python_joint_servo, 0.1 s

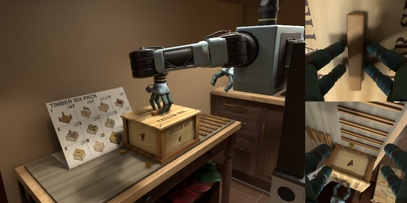R joints 49 98 -65 119 -62 51 -4, 403 -313 239, 24 53 -82, -94 -10 -34, 73, tips 19 -43 131, 19 46 131, -19 46 131, -19 -46 131. L joints 81 46 -91 106 -97 85 62, 448 162 198, -2 0 -100, 100 2 -2, 29, tips 19 22 131, 19 -23 131, -19 -23 131, -19 22 131. Torso joints 860. Base. Camera -273 914 533, 69 -67 -27, -70 -71 -3
right.servo_j([0.854, 1.715, -1.131, 2.069, -1.078, 0.890, -0.077])
right.gripper.move(0.073)
right.move_thumb(0.019, -0.043, 0.131)
right.move_index(0.019, 0.046, 0.131)
right.move_middle(-0.019, 0.046, 0.131)
right.move_ring(-0.019, -0.046, 0.131)
left.servo_j([1.406, 0.805, -1.588, 1.857, -1.701, 1.477, 1.079])
left.gripper.move(0.029)
left.move_thumb(0.019, 0.022, 0.131)
left.move_index(0.019, -0.023, 0.131)
left.move_middle(-0.019, -0.023, 0.131)
left.move_ring(-0.019, 0.022, 0.131)
torso.move(0.860)
base.move(0.000, 0.000, 0.000)

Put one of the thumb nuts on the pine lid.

right.servo_j([0.800, 1.649, -1.147, 2.053, -1.195, 0.915, 0.028])
right.gripper.move(0.051)
right.move_thumb(0.019, -0.030, 0.131)
right.move_index(0.019, 0.034, 0.131)
right.move_middle(-0.019, 0.034, 0.131)
right.move_ring(-0.019, -0.035, 0.131)
left.servo_j([1.452, 0.850, -1.553, 1.902, -1.650, 1.534, 1.070])
left.gripper.move(0.036)
left.move_thumb(0.019, 0.026, 0.131)
left.move_index(0.019, -0.026, 0.131)
left.move_middle(-0.019, -0.026, 0.131)
left.move_ring(-0.019, 0.027, 0.131)
